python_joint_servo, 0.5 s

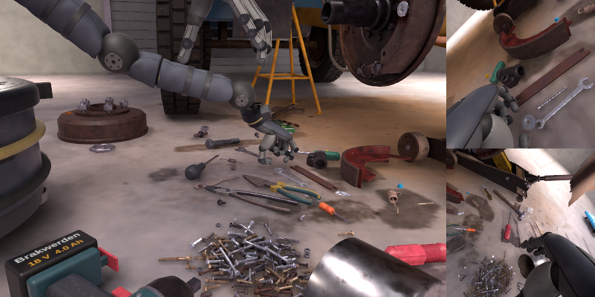R joints 80 3 -81 83 -137 89 -103, 580 92 314, 0 0 -100, 100 0 0, 96, tips 15 -12 123, 21 106 124, 4 106 125, -13 107 122, -28 104 102. L joints 41 23 -8 32 9 -38 24, 666 483 15, 1 1 -100, -86 -52 -2, 22, tips 17 -21 106, 17 -73 108, 6 -44 74, -10 -40 66, -22 -39 59. Torso joints 25. Camera 674 -421 327, -17 94 -29, 98 18 1
right.servo_j([1.403, 0.049, -1.411, 1.449, -2.389, 1.557, -1.803])
right.gripper.move(0.096)
right.move_thumb(0.015, -0.012, 0.123)
right.move_index(0.021, 0.106, 0.124)
right.move_middle(0.004, 0.106, 0.125)
right.move_ring(-0.013, 0.107, 0.122)
right.move_little(-0.028, 0.104, 0.102)
left.servo_j([0.721, 0.402, -0.141, 0.551, 0.152, -0.671, 0.414])
left.gripper.move(0.022)
left.move_thumb(0.017, -0.021, 0.106)
left.move_index(0.017, -0.073, 0.108)
left.move_middle(0.006, -0.044, 0.074)
left.move_ring(-0.010, -0.040, 0.066)
left.move_little(-0.022, -0.039, 0.059)
torso.move(0.025)

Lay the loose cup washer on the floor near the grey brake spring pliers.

right.servo_j([1.403, 0.048, -1.411, 1.448, -2.389, 1.557, -1.804])
left.servo_j([0.862, 0.356, -0.159, 0.227, 0.131, -0.480, 0.389])
left.move_thumb(0.016, -0.021, 0.106)
left.move_index(0.016, -0.073, 0.108)
left.move_little(-0.021, -0.039, 0.059)
